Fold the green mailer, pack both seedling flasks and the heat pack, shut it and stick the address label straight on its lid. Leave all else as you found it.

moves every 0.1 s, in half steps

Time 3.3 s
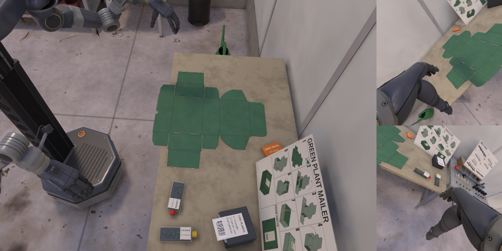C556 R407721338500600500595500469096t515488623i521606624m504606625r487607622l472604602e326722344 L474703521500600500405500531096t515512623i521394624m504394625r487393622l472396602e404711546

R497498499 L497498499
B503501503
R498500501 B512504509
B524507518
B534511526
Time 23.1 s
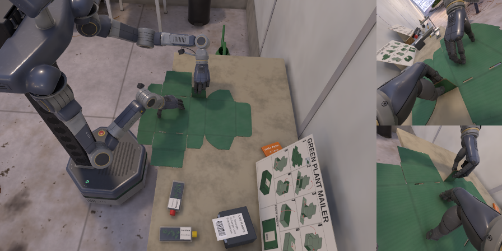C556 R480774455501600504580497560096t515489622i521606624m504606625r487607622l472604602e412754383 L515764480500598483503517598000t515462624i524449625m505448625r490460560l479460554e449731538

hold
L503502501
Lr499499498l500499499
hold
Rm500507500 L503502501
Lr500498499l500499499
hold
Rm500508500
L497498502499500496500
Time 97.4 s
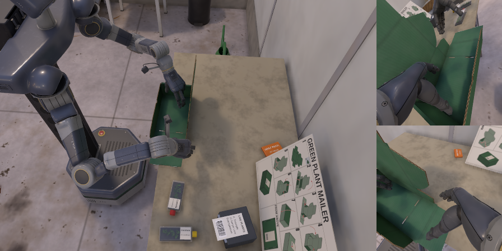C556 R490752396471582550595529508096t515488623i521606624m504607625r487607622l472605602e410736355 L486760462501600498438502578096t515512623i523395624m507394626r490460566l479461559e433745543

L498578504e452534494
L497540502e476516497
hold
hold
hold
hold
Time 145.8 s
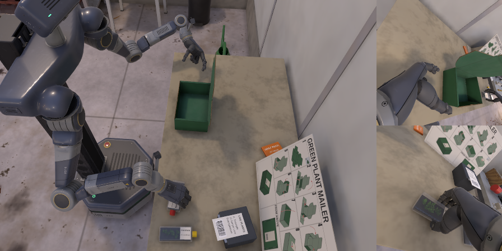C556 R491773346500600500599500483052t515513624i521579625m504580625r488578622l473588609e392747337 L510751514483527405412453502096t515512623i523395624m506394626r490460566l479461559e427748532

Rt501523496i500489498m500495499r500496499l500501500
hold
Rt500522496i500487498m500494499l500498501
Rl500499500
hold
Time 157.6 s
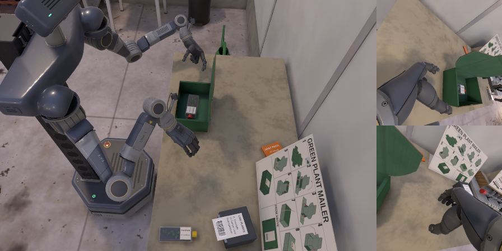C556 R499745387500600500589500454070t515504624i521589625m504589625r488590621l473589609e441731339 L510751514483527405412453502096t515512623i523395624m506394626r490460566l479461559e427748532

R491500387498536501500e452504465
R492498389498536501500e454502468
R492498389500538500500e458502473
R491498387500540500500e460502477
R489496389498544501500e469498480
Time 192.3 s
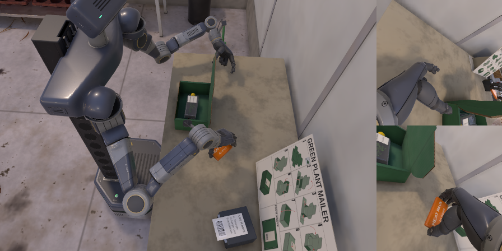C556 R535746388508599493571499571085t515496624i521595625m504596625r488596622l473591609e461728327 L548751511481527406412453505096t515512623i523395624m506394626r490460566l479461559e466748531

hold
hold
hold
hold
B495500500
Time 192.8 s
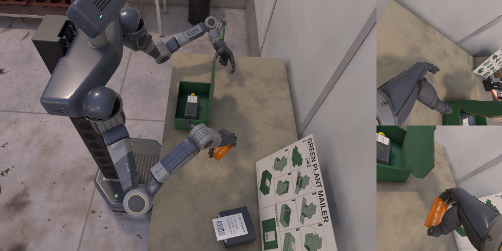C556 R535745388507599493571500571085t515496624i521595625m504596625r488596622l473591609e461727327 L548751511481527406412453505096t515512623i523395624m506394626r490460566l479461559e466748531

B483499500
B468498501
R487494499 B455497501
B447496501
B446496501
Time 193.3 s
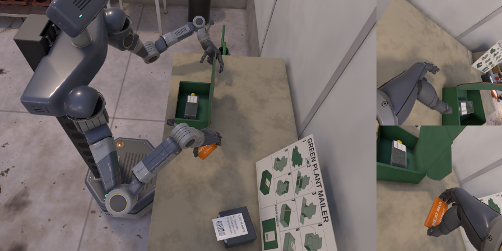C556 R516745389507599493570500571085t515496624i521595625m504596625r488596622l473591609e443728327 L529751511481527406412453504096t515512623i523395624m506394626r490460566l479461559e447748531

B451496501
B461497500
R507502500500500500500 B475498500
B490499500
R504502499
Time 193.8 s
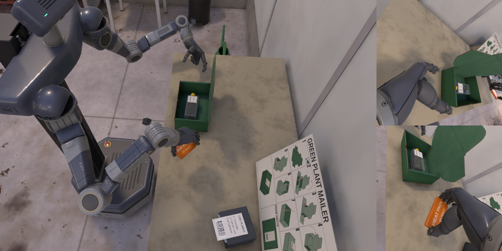C556 R498745389508599493570500571085t515496624i521595625m504596625r488596622l473591609e425727327 L510751512481527405411454504096t515512623i523395624m506394626r490460566l479461559e429748531

hold
hold
R493496500
hold
hold
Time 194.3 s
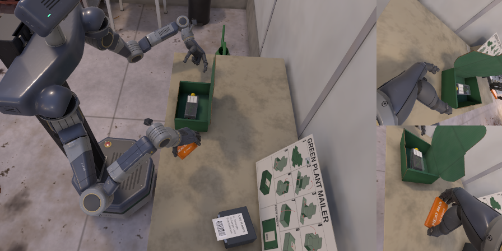C556 R499745389508599493570500571085t515496624i521595625m504596625r488596622l473591609e425728327 L511751512481527406412453504096t515512623i523395624m506394626r490460566l479461559e429748531

hold
hold
hold
hold
hold
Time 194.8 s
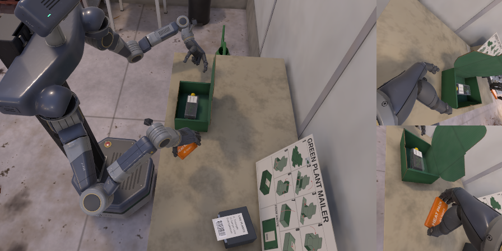C556 R499746389507599493570500571085t515496624i521595625m504596625r488596622l473591609e425728327 L512751512481527406412453504096t515512623i523395624m506394626r490460566l479461559e429748531

hold
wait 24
Rt499523501i500485501m500494500r500495501
hold
hold
hold
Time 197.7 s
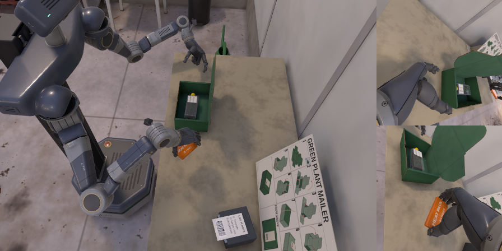C556 R499746389507599493570500571085t515496624i521595625m504596625r488595622l473591609e425728327 L512751512481527406412453504096t515512623i523395624m506394626r490460566l479461559e429748531

hold
Rr501496500
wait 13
Rt501523501r500496501
hold
hold
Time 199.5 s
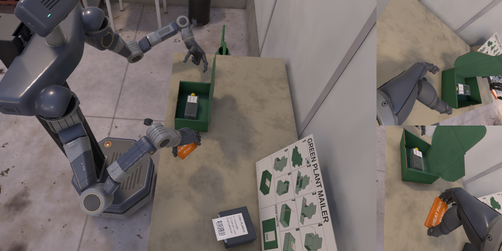C556 R499746389507599493570500571085t515496624i521595625m504596625r488596622l473591609e425728327 L512751512481527406412453504096t515512623i523395624m506394626r490460566l479461559e429748531

hold
hold
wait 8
R500498543500486500500
R504496587500470500500
R504496606500464500500
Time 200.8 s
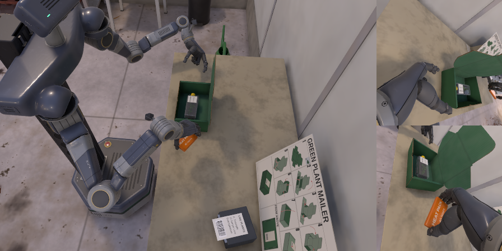C556 R500745401508599494559500580085t515496624i521595625m504596625r488596622l473591609e432727330 L512751511481527406412453504096t515512623i523395624m506394626r490460566l479461559e429748531

R503498604500464500500e570482539
R504498601500464500500t499523501r500497500e568478543
R506498600502466499500e565484553
R507498602502468499500e563484561
R507502602502468499500e561482565
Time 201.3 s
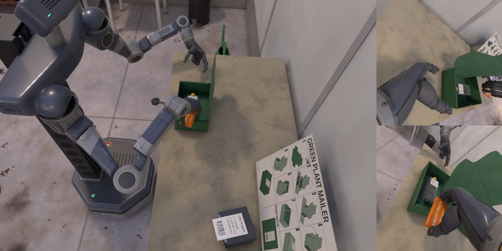C556 R502745429509599496530501595085t515496624i521595625m504596625r488596622l473591609e450722343 L512751512481527406412453504096t515512623i523395624m506394626r490460566l479461559e429748531

R509502603501470497500
R508504601502472499500
R506514598502480499500
R505526589502490499500
R502520552
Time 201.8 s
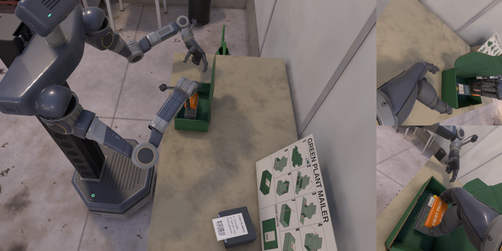C556 R505750456510599499512500599085t515496624i521595625m504596625r488596622l473591609e463719364 L512751512481527405412453504096t515512623i523395624m506394626r490460566l479461559e429748531

hold
R498500497e501494497
hold
hold
hold
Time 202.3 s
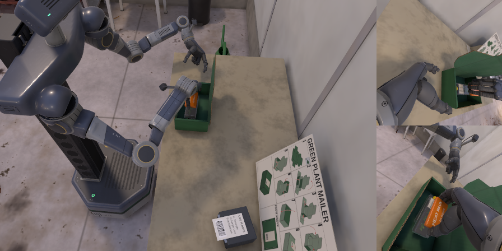C556 R505750456510599499512500599085t515496624i521595625m504596625r488596622l473591609e463718365 L512751512481527405412453504096t515512623i523395624m506394626r490460566l479461559e429748531

hold
R498498497
hold
hold
hold
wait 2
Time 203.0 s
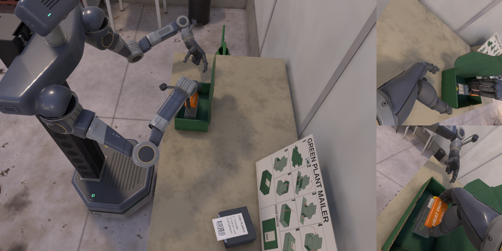C556 R505750456510599499513500599085t515496624i521595625m504596625r488596622l473591609e463718365 L512751512481527405412453504096t515512623i523395624m506394626r490460566l479461559e429748531

R498524501
R498546504
R498548504
R498536501t500517502i500489501m500495501
R497518499t500506501i500496500m500498500r500499500
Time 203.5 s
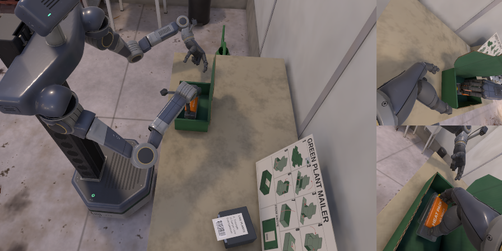C556 R505760457510599499512500599085t515495624i521595625m504596626r488596622l473591609e461723366 L512751512481527405412453504096t515512623i523395624m506394626r490460566l479461559e429748531

Rt500499500i500501500m500501500r500501500l500501500
Rt500499500i500502500m500503500r500503500l500502499
Rt500498500i500503500m500504500r500504500l500503499
Rt500497500i500504500m500504500r500504500l500505498
Rt500496500i500505501m500505500r500504500l499512495
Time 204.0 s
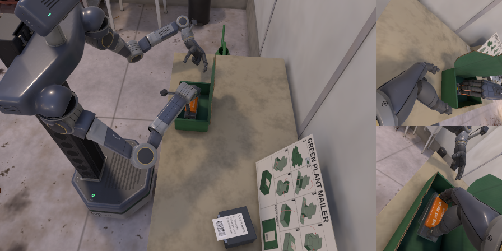C556 R505760457510599499512500599095t515491624i521601625m504601625r488601622l473594607e461724366 L512751512481527405412453504096t515512623i523395624m506394626r490460566l479461559e429748531

Rt500499500m500503500r500503500l500508496
Rl499506497
hold
hold
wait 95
R498494497t500501500i500499500l500499501
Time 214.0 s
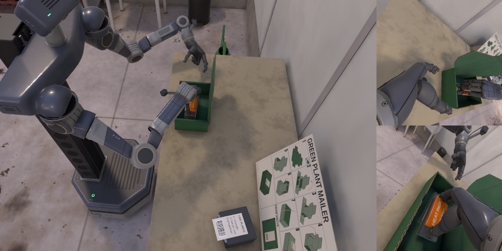C556 R505760457510599499512500599096t515491624i521603625m503603625r488603622l472601604e461723366 L512751512481527405412453504096t515512623i523395624m506394626r490460566l479461559e429748531

R495470496500504500500t500507501i500494500m501495500r500496500l500496502
R492446496500512500500
R492442491500532500500t500506500i500495500m500495500r500496500e510472486
R490450485498550501500t500507500i500493500m500492500r500493500l500495502
R492458481499556506500t500510500i500488500m500488500r500489500l500491503
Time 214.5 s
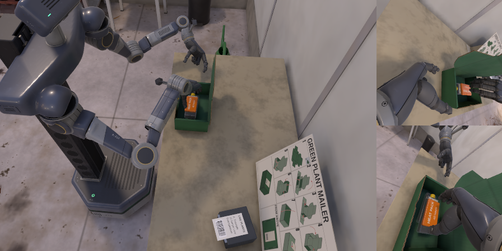C556 R503748455509599496539501592076t515501625i521592625m504594625r488595622l472594607e463718363 L512751512481527405412453504096t515512623i523395624m506394626r490460566l479461559e429748531

R495466482501554512500t500509500i500495500m500489500r500489500
R498476482504552519500t500509500i500496500m500499500
R499482481504552527500t500501500i500497500m500498500r500498500l500498500
R499486481503552529500t500505500i500495500m500497500r500498500e508486509
R499486481503550529500t501518498i499490500m500492499
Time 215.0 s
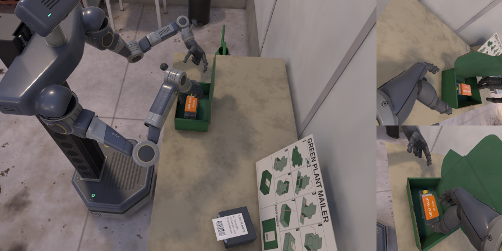C556 R503742450486599499577512562057t515512625i521583625m504585625r488585622l472587609e464715364 L512751512481527405412453504096t515512623i523395624m506394626r490460566l479461559e429748531

R499486481505550528500t500503500i500498500m500499500
R498486479505550528500t500493500i500503500m500501500
R500488478503550529500
R500488478502550528500
R498486479504552527500e504490502
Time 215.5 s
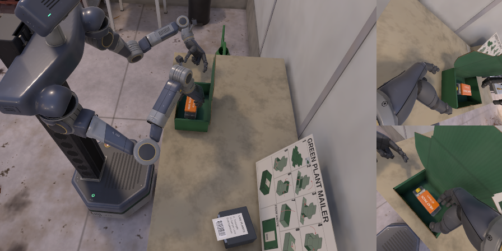C556 R502739445463592516592533521060t515509624i521584625m504584625r488585622l472587609e465714366 L512751512481527405412453504096t515512623i523395624m506394626r490460566l479461559e429748531

R497486478505552528500
R499488477503550529500
R497488478503550529500t500505500i500496500m500496500r500496500l500495500
R499486477505550528500i500497500m500499500r500495500
R499484474507548532500t501517498i500492499m500496499e499496491
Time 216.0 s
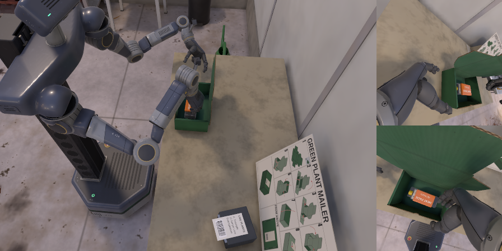C556 R501735440453578540579558481053t515514624i521581625m504582625r488581622l473582609e465714366 L512751512481527405412453504096t515512623i523395624m506394626r490460566l479461559e429748531

R502482467509544535500t500503500i500498500m500499500e500478476
R505478461510542537500t500514498i500491499m500494499e498466462
R505478461513542537500t499493501i500502501m500499501e495466457
R505478461513542537500i500503500e494472463
R505478461512542538500e491478465
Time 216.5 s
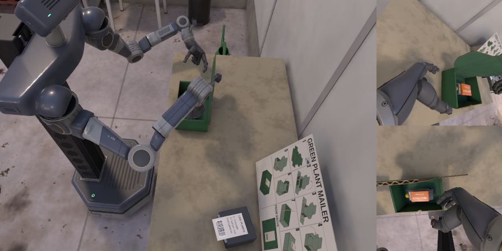C556 R503728432452555568542583463048t515516625i521578625m504579626r488580622l472582609e464707356 L512751512481527405412453504096t515512623i523395624m506394626r490460566l479461559e429748531

R503476462512542538500t500497500e487486467 L500500493
R503476462512544535500e485486464 L513512462
R503478462512544535500t500503500i500497501m500497500r500497500l500497500e485494467 L528524428
R508480466513542537500t501507499i500497500m500498499e485508479 L534528411500498500500
R514480471513542537500t500502500m500498500e490512490 L533526410
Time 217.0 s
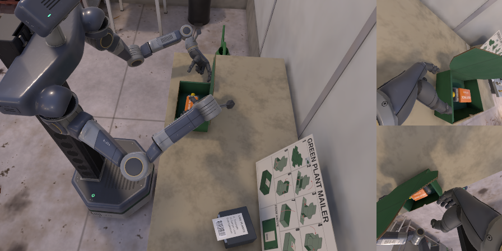C556 R506721423470531590496594466043t515519624i521576625m504577625r488577622l472579609e460705348 L518756497482527405412453504096t515512623i523395624m506394626r490460566l479461559e430750526

R520480476513542537500m500499500e493510493 L525524415
R520482479513542537500e495508493 L513520423
R521482481513542537500 L504516439
R522480483513542537500 L496518452
R522480483513542537500 L495520465
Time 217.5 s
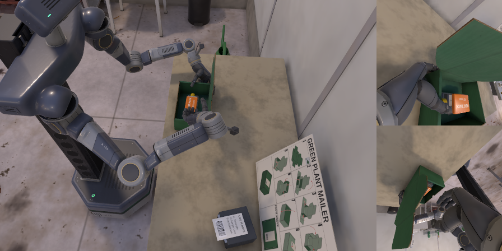C556 R514716418501514599453587488044t515517625i521576625m504577625r488577622l472579609e458708345 L520762479482527405412453504096t515512623i523395624m506393626r490460566l479461559e430754519

R526482485512542535500 L496522476
R540486492508530526500 L497526488
R553490500506518515500 L497530495
R538496503 L498526494t491497501
R514500500501504502500 L498522494t486496501
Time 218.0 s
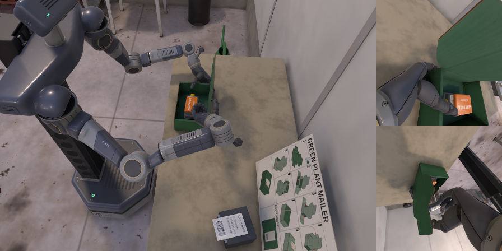C556 R524713417518510598438578504044t515517625i521576625m504576625r488577622l472579609e460707348 L520765478482527405412453503096t527520620i523395624m506394626r490460566l479461559e430755518

R502500499500502500500 Lt483492502
Lt482487503
R501500504 Lt481486503
R504500531 Lt480486503
R505500560499498498500 Lt479487502
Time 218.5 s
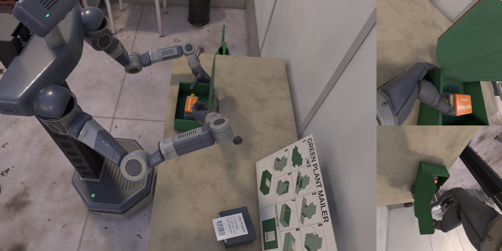C556 R524713421519510598438578504044t515517625i521576625m504576625r488577622l472579609e460707349 L520765478482527405412452503096t523518621i523395624m506394626r490460566l479461559e430755518

R505500572e519492531 Lt479486502
R505500564499498496500
R502500538498490479500 Lt480485502
R496500515494482463500 Lt481486502
R491500504490486454500
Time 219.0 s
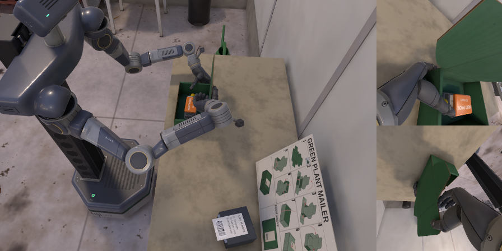C556 R524713432512510599454589496044t515517625i521576625m504576625r488577622l472579609e463706355 L521765477482528406412452503096t520518621i523395624m506394626r490460566l479461559e430755518

R486500505486494451500 Lt485488502
R483500504482500452500e477504460 Lt488487502
R482500505482504452500e475500456 Lt489487503
R480500506482506452500 Lt490487503
R480502506481508450500 Lt490487503
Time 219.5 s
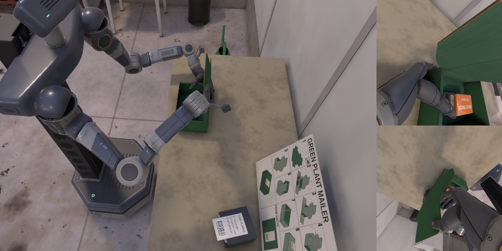C556 R519714434521520596498598480045t518517625i520577625m504576625r488577622l472579609e457708344 L520765477482528406412452503096t522520619i523395624m506394626r490460566l479461559e430755518

R480504506479508451500 Lt492488503
R480506506479508451500t496501500
R483508507478510450500t495501500
R483508507476510451500t494501499i502498501e489490483 L499512498t490488504
R484510508475510452500e497486492
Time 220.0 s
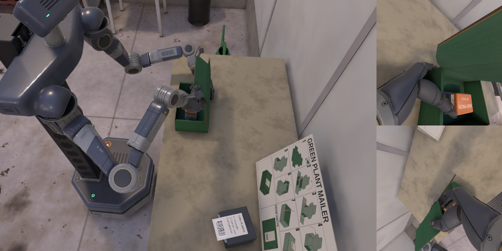C556 R515716435539526589537584460044t518518624i520576626m504576625r488577622l472579609e452708338 L520766477482527405412453503096t524520619i523395624m506393626r490460566l479461559e430755518

R488512511473510453500t494501499i503499501e505504507
R491514511471510454500t493500499i503499500e508536526
R493516512470510455500e510552539
R495518513468510457500t492499500e508558543 Lt490488503
R497522514466510458500t492499500i502502500e504560548
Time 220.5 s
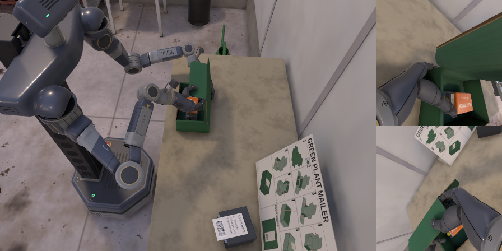C556 R513719437557528577560549437042t516519624i522574626m504576625r488577622l472579609e453716344 L520766477482527405412453503096t524518620i523395624m506393625r490460566l479461559e430755518

R499526513466510458500e497562546 Lt490489503m500501499
R500530510465510459500t492499500i501503500e488562540 Lt490489503
R501532509465506459500e477562530 Lm500502500r500499500
R503530508467502462500t492495500i500506500m500504500r500504500l500503500e467558520
R501520504484502484500t492490500i500511500m500507500r500507500l501504500e471550518
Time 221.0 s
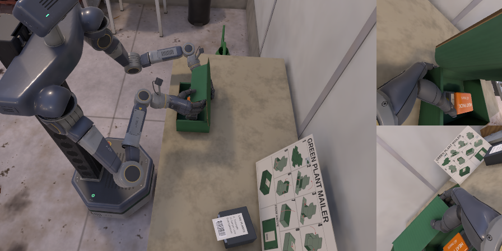C556 R513724438570524567567508426046t516516624i522577625m504577625r488578622l472580609e449732352 L520766477482527405412453503096t524519619i524394624m507393625r490460566l479461559e430755517

R501506504502502506500t492490499i500511500e479540522
R501496502510502518500i500509500l500503500e484534526
R502494499514502520500t496497499e488528525
R502494496514500520500t501500500i500501500l499502500 Lm499502501
R501492497515500521500t504508500i499495500m500498499 Lt489489503
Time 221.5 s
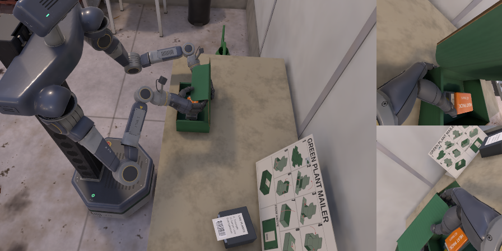C556 R513723438567528569564526428064t512506624i522587625m504583625r488584622l473585609e445740357 L520766477482527405412453503096t525519619i524394624m506393625r490459566l479461559e430755517

R501488494523500530500t504516499i499490500m500497499
R501486494530498537500t503523498i499488500m500495499
R500484490534496542500t500498500i500501500m500502500e512490504
R499484481534496542500t499495501i500501500m500501501r500496500l500496500e509490496
R494488446528502534500t498492501m500499501e488502479
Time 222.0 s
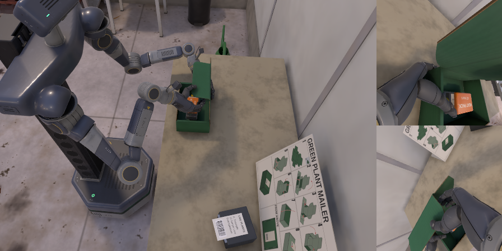C556 R513719435555528578549566442052t516514624i521580625m504582625r488582622l472583609e448738359 L520766477482527405412453503096t524519619i524394624m506393625r490459566l479461559e430755517

R490496415517502522500e461514461
R498508419501486497500
R508516441488470472500 Lm499503500
R513520455483462461500t499501500
R514520457482460459500t500502500
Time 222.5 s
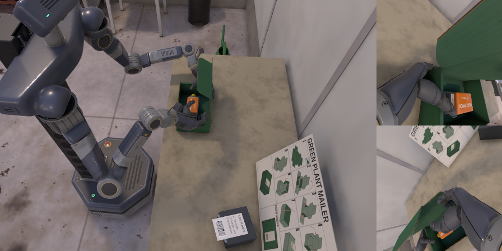C556 R513722417541525588569554452052t514512625i521579625m504579625r488580622l472582609e430746349 L520766477482527405412453503096t524519619i524394624m506393625r490459566l479461559e430755517

R514520457482460459500
R514520457482460459500e444508475 Lt490488504m500503501
R514520457482460459500
R514520457482462459500
R514520457481462457500
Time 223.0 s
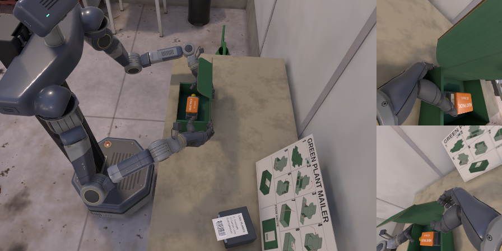C556 R516728405517529594596516478050t515514625i521579625m504579625r488580622l472582609e417749344 L520766477482527405412453503096t526518620i524394624m506393625r490459566l479461559e430755517

R519520460481464462500t500496500i500504500m500505500r500504500l500505500
R551522472488476475500t500494500i500507500m500507500r500507500l501505501 Lt489489503
R584526489495490489500m500506500
R603528498l500502500
R599528500e577464513
